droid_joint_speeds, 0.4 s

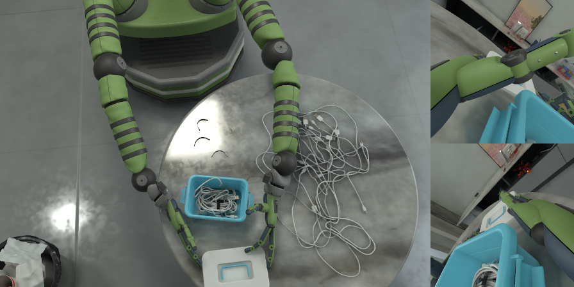R joints -6 88 6 25 67 25 -15, 955 96 499, 16 96 -23, 97 -19 -13, 31, tips 63 122 85, 27 162 112, 4 175 118. L joints 25 89 77 34 124 -26 -150, 984 180 487, 32 -85 -42, -92 -38 7, 107, tips 144 -20 46, 24 -106 145, 5 -178 113. Torso joints 19. Camera 1185 121 1777, -36 1 -93, 9 100 -3

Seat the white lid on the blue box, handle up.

[0.01, -0.19, 0.10, 0.28, 0.05, -0.08, -0.14, 0.75, 0.000, 0.000, 0.000, 0.000, 0.000, 0.000, 0.003, -0.002, 0.003, 0.04, -0.11, -0.08, 0.15, -0.05, 0.02, 0.19, 0.08, 0.000, 0.000, 0.000, -0.006, -0.029, -0.010, -0.005, 0.009, 0.009, 0.000]
